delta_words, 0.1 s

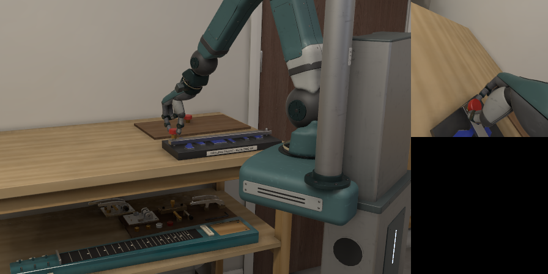R -93 376 1486, 0 100 0, -70 0 71, 16, tips 15 25 124, 15 66 125, 6 45 62. Base. Camera 454, 0 26 97, 100 -1 0

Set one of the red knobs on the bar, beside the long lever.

R down 3 tipaway 0 close 15t501514497i502487496m500500500 B500500500
